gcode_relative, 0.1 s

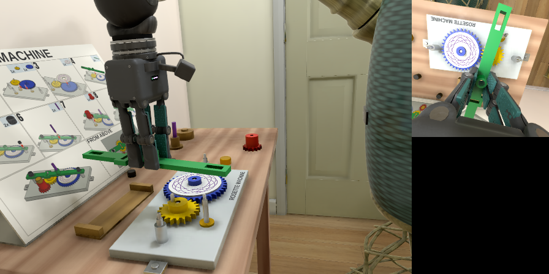R 534 316 105, 0 -1 -100, 8 100 -1, 21. Camera 272 726 268, 36 -89 -29, -93 -35 -8

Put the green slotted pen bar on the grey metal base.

G91 G1 X-3.5 Y-1.7 Z-0.4 A-0.2 B0.0 C7.4 S11.6
